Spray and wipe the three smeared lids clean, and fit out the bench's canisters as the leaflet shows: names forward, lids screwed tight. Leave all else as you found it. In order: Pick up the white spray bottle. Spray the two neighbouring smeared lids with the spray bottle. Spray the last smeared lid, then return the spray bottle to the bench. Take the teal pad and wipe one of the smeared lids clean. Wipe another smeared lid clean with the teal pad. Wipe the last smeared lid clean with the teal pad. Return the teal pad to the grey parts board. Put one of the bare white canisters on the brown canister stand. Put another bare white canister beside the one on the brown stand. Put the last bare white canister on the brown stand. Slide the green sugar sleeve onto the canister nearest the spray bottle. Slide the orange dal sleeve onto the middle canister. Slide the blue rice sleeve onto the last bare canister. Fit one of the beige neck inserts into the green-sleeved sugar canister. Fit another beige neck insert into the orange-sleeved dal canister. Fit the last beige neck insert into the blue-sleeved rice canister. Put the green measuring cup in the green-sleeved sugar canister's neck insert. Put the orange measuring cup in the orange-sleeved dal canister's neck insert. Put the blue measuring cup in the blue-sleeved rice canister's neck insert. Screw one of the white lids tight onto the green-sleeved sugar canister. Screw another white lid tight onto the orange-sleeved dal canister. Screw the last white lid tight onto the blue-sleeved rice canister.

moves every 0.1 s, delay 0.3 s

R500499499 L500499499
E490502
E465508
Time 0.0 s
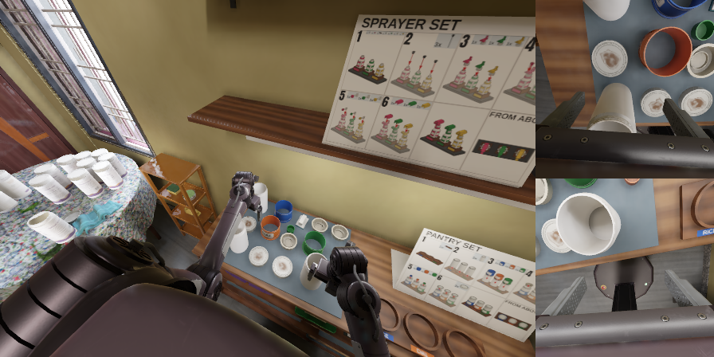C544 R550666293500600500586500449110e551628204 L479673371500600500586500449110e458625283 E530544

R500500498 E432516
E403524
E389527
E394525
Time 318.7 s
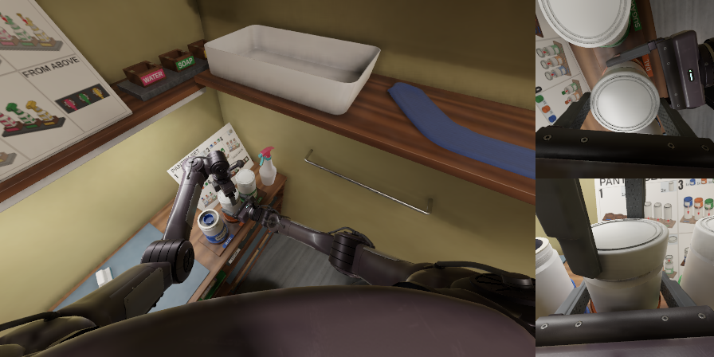C553 R456684356416523549550500586088e553615279 L458669355500600500547500412089e444610275 E493553

L500499498499553500500e500498503
L500499497499554500500e499497504
L500499497499554500500e498496505
L500499498499554500500e499497504
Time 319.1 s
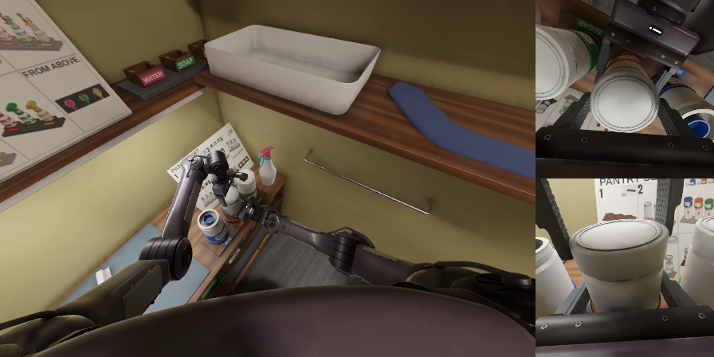C553 R456684356416523549550500586088e553615279 L458669355500600500468500405089e443609275 E493553

L500499498499554501500e500498503
L500499498500554501500e498497504
L500499498500554500500e498496504
L500499498499554500500e497495506
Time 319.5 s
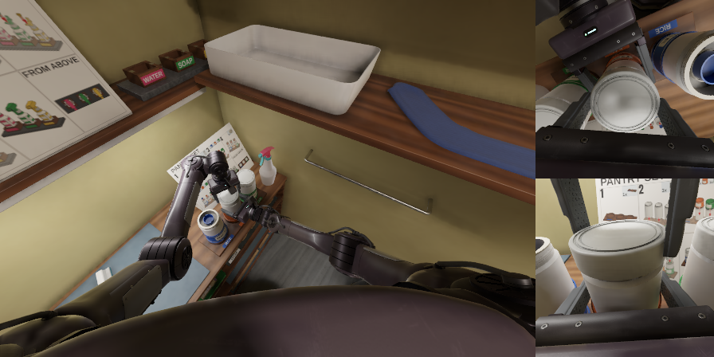C553 R455684356416523549550500587088e553615279 L458669354500600500409500459089e443609275 E493553

L500499498500554501500e496494507
L500499498500551501500
L500499498500539501500e491490510
L499500499500525500500
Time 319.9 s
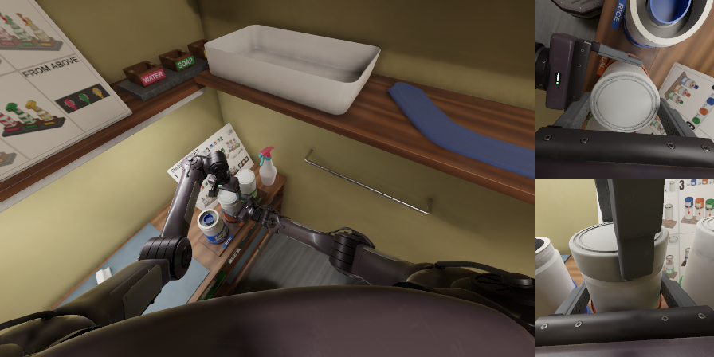C553 R455684356416523549550500587088e553615279 L458669354500600500408500539089e443609276 E493553

L499500498500512500500
hold
R501499499501500501500 L500500498500500501500
hold
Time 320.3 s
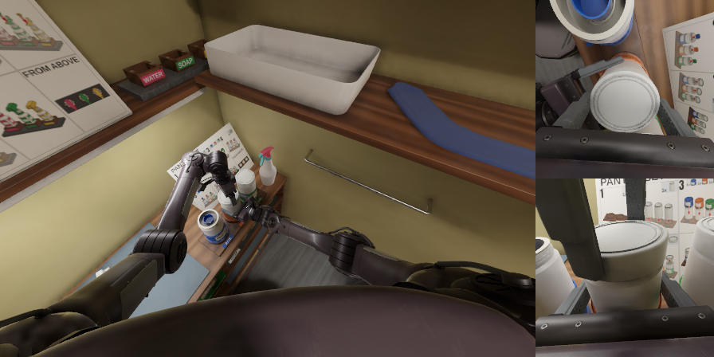C553 R455684356416523549550500587088e553615279 L458670355500600500445500584089e440606279 E493553

hold
L499500498500499500512
hold
hold
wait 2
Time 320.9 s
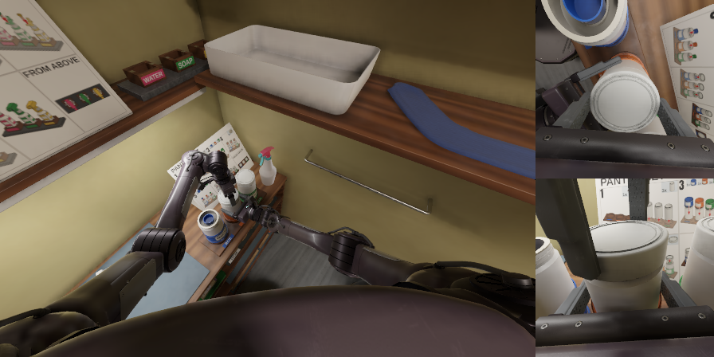C553 R455684356416523549550500587088e553615279 L458670355500600500448500585089e439606279 E493553

hold
hold
hold
L500499499500496500500
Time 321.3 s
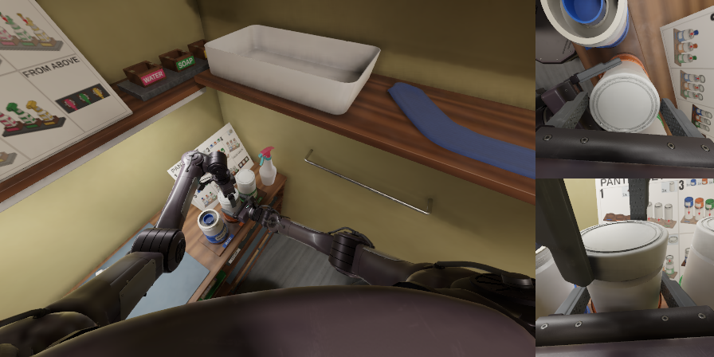C553 R456684356416523549550500587088e553615279 L458670354500600500448500585101e439606279 E493553

L500499499500477500500
L501498498500457500500e511509490
L501498498500448500500
L500499498500446500500
L500499499500447501500
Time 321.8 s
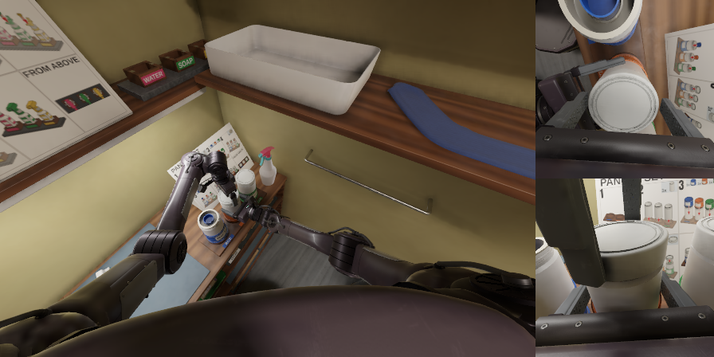C553 R456684356416523549550500587088e553615279 L458670354500600500429500570101e440607278 E493553

L501499499500447501500
L500499499500446501500
L500500499500447500500
L501500499501447500500
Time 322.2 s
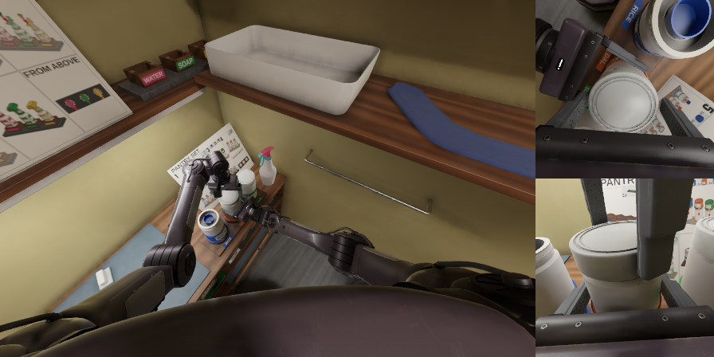C552 R456684356416523549550500586088e553615279 L458670355500600499400500496101e445612272 E493553

L501499499500447501500
L500499499500446501500
L500499499500446500500
L500500499500446500500
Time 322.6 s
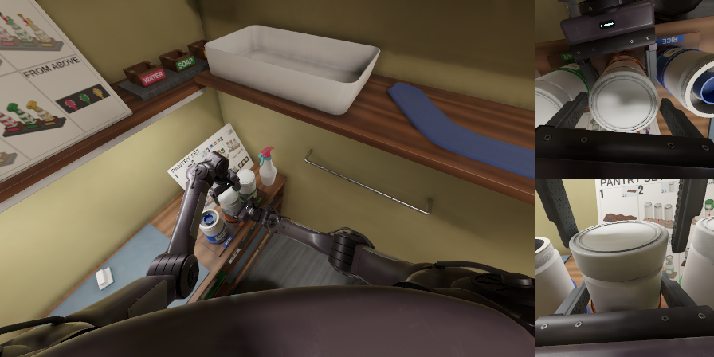C552 R456684356416522549550500586088e553615279 L458670354501600500435500424101e447615267 E493553

L500499499500447501500
L500499499500447501500
L500499499500446500500
L500499499500446500500
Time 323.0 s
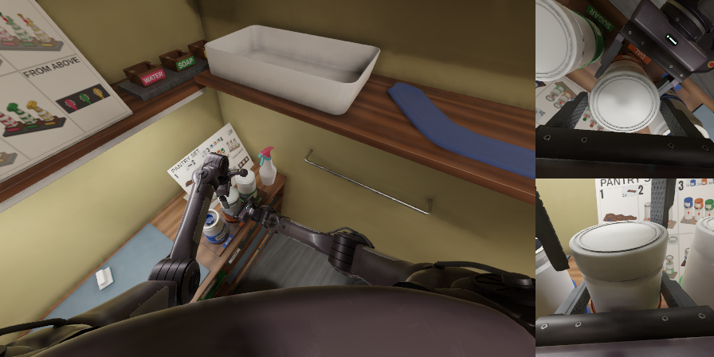C552 R456684356416522549550500586088e553615279 L458670355501600500512500401101e448616265 E493553

L501500499500447501500
L501500499500446501500
L500499499500446500500
L500499499500447500500
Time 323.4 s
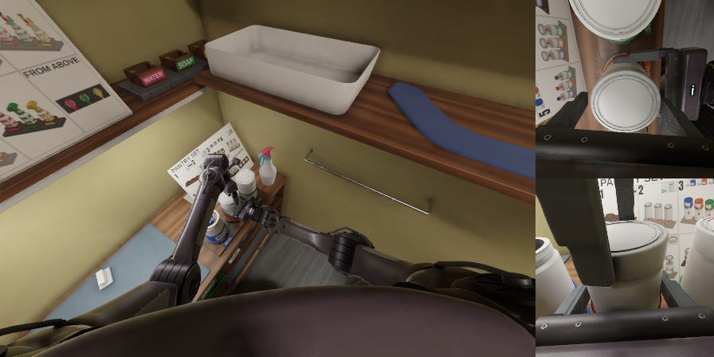C552 R456684356416522549550500586088e553615279 L458670354500600500581499441101e449617264 E493553

L500499499500447500500
L500499499500446500500e507492513
L500499499500446500500
L500499499500447501500
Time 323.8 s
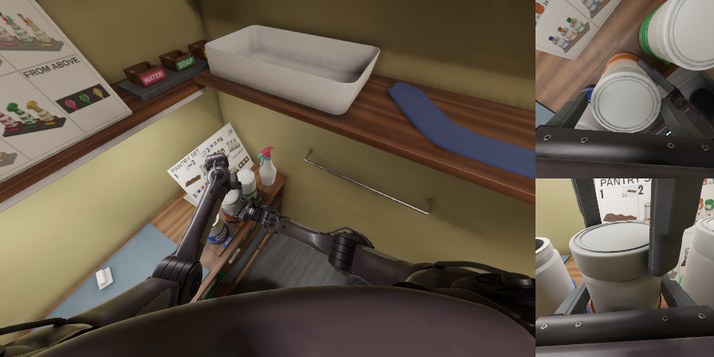C552 R456684356416523549550500586088e552615279 L458670354500600500598500519101e449616265 E493553

L500499499499447501500
L500499499500446500500
L500499498500446500500
L500499498500447500500e507493508
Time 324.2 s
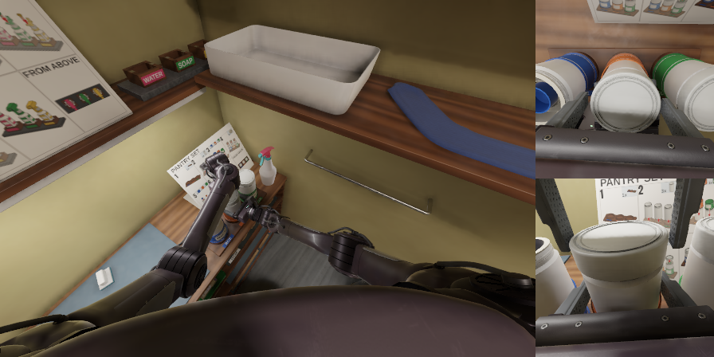C553 R455684356416522549550500587088e553615279 L458670354500600500553500585101e452613269 E493553

L501499499500447500500e503497504
L499499499500446501500e500499502
L499498499500446501500e500499501
L499499498500446500500e501498502
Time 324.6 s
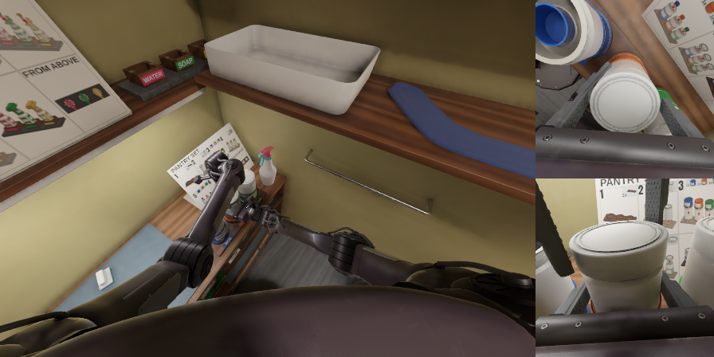C553 R455684356416523549550500586088e553615279 L458670354501600500473500596101e456609274 E493553

L500499498500450500500e502498502
L501499499500469500500
hold
hold
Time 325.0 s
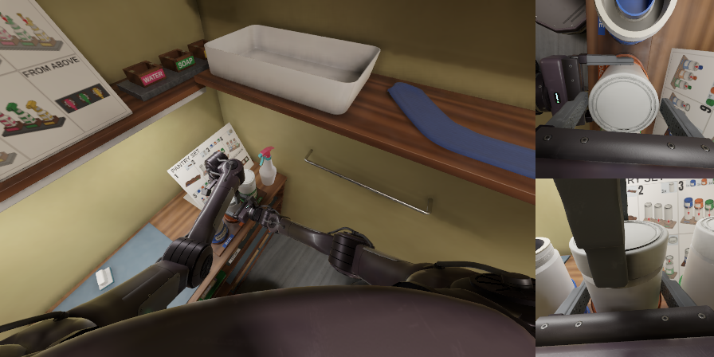C553 R455684356416522549550500587088e553615279 L458670354500600500412500547101e456609274 E493553

L499499498500500500460
L499499498500500500460
L500499498500500500460
hold
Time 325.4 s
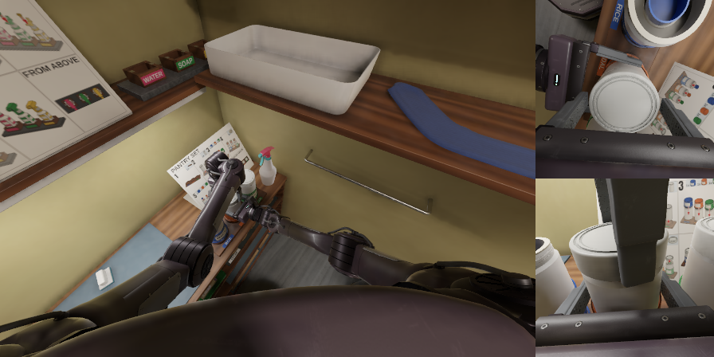C553 R455684356416522549550500587088e553615279 L458670354500600500405500530101e456609274 E493553

L500499499500500500460
L499499499500500500490
L499499499500501500490
L499500499500508500490
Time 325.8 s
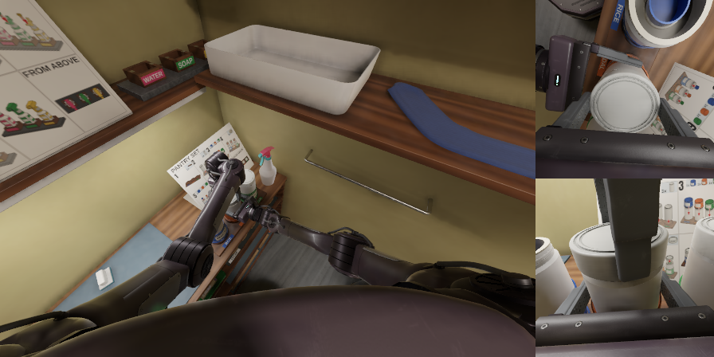C553 R455684356416522549550500587088e553615279 L458670354500600499405500530090e456609274 E493553

L499500499501517500500
L499500499501532500500
L499500499500546500500
L500500499500552500500
L500500499501553500500
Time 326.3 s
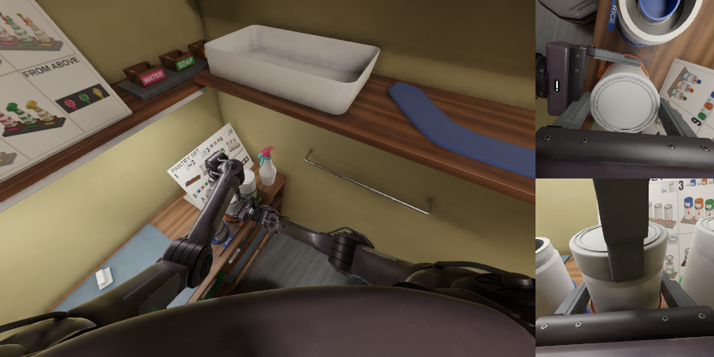C552 R455684356416522549550500587088e552615279 L458670354500600500409501541090e455610273 E493553

L500500499501553500500
L500500499500553499500
L500500499500553499500
L500500498500552499500
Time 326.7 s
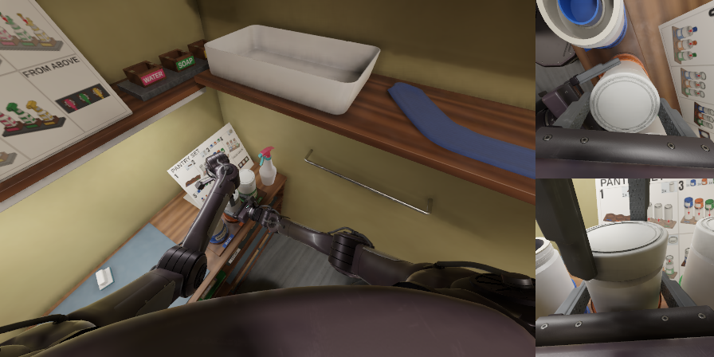C553 R456684356416522549550500587088e553615279 L458670354500600499460500592090e452613269 E493553

L500500498500552499500
L500500498500552499500
L500499498500552500500
L500499498500552500500
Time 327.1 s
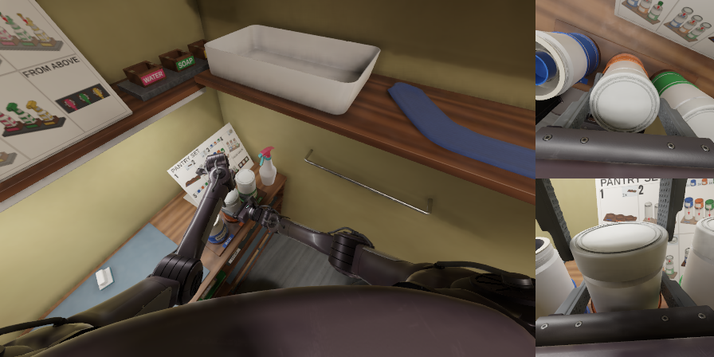C553 R455684356416523549550500587088e553615279 L458670355500600500538500592090e449616266 E493553

L500499498499552500500
L500499498499552500500
L500499498499552500500
L500499498499552500500
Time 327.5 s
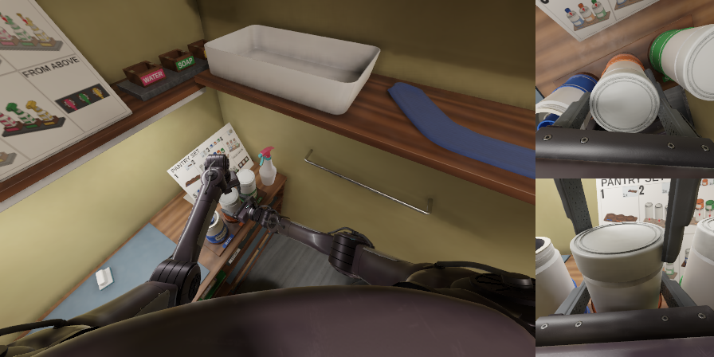C553 R455684356416523549550500587088e553615279 L458670354500600501593500537090e448617263 E493553

L500499498499552500500
L500499498499552500500
L499499498499551500500
L499498498499552500500
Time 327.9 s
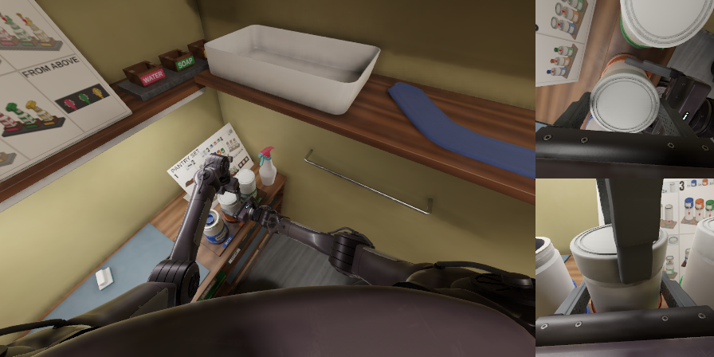C553 R455684356416523549550500587088e553615279 L458670354500600501591500460090e448617264 E493553

L499498498499552500500
L499498499499552500500
L500498499499552501500
L500498499499551501500e491487520
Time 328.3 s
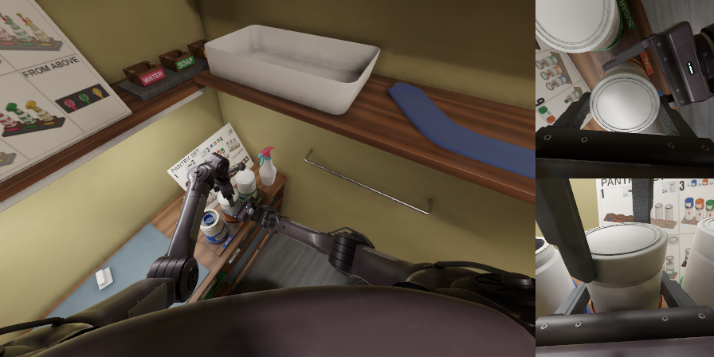C553 R455684356416523549550500587088e553615279 L458670354501600501535501406090e447615266 E493553

L499498499499552500500
L499497499500552500500
L499497499500552500500e493491511
L499497498500550501500e498495505
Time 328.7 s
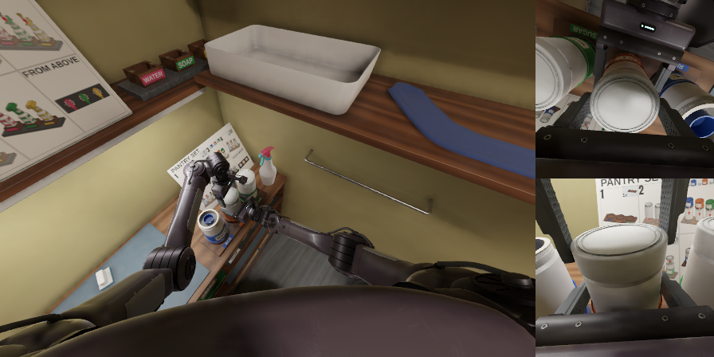C553 R455684356416522549550500587088e553615279 L458670354500600500458500409090e445612272 E493553

L500498498500539501500e499497504
L500499498499526501500e499497504
L500499498499515501500
hold
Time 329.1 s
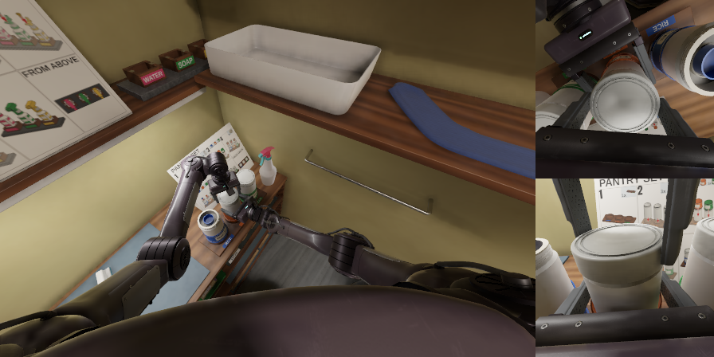C553 R455684356416522550551500586088e553616278 L458671354501600500407501463090e442609275 E493553

hold
R500499498500494500521 L499499498500506501514
hold
hold
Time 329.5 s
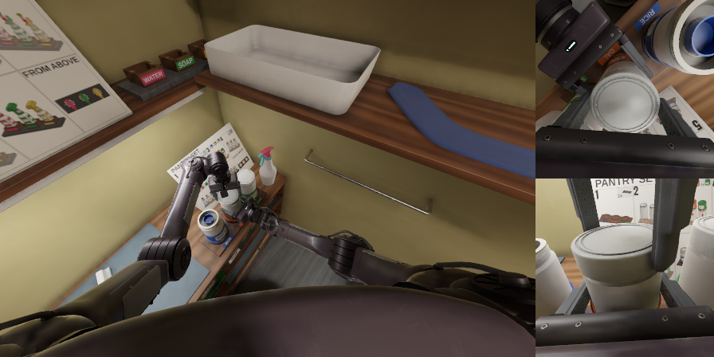C553 R456684356418522553554500584087e552616277 L458671354501600500402501482090e442609275 E493553

hold
hold
hold
R502497496 L501497498
R513495491 L501488498e507499501
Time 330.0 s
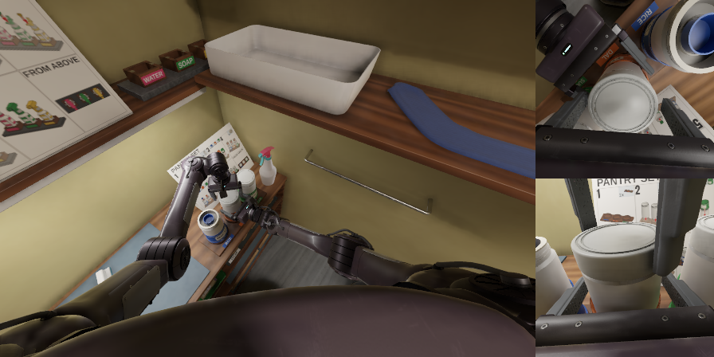C553 R456684356417522552553500585102e552616278 L458671354500600500401500484104e442609275 E493553

R526492484 L501480499e515500500
R533490481e545501491 L501477500500499500500e517500501
R532490481500501500500e540499491 L498477503500497500504e512497504
R526492485499503499500 L485481513500492500500e497490512
